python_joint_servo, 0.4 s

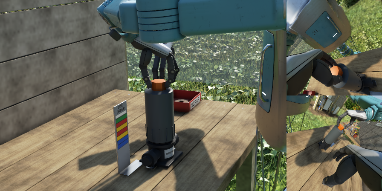R joints 49 64 -45 112 96 -67 -40, 423 -248 175, 0 0 -100, 25 97 0, 69, tips 15 4 125, 21 88 125, 4 89 125. L joints 93 8 -89 71 123 -98 -102, 409 8 225, 0 0 -100, 97 22 0, 32, tips 15 -23 124, 22 -68 125, 4 -71 125. Torso joints 322. Base. Camera 264 1024 509, 17 -94 -30, -98 -17 -5
right.servo_j([0.857, 1.125, -0.792, 1.949, 1.670, -1.177, -0.702])
right.gripper.move(0.069)
right.move_thumb(0.015, 0.004, 0.125)
right.move_index(0.021, 0.088, 0.125)
right.move_middle(0.004, 0.089, 0.125)
left.servo_j([1.629, 0.134, -1.555, 1.236, 2.148, -1.711, -1.772])
left.gripper.move(0.032)
left.move_thumb(0.015, -0.023, 0.124)
left.move_index(0.022, -0.068, 0.125)
left.move_middle(0.004, -0.071, 0.125)
torso.move(0.322)
base.move(0.000, 0.000, 0.000)

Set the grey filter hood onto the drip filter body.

right.servo_j([0.858, 1.125, -0.792, 1.950, 1.670, -1.177, -0.701])
right.move_thumb(0.014, 0.005, 0.125)
right.move_index(0.021, 0.089, 0.125)
right.move_middle(0.005, 0.089, 0.125)
left.servo_j([1.691, -0.071, -1.664, 1.078, 2.058, -1.981, -2.355])
left.gripper.move(0.018)
left.move_thumb(0.015, -0.029, 0.123)
left.move_index(0.022, -0.064, 0.124)
left.move_middle(0.004, -0.069, 0.124)
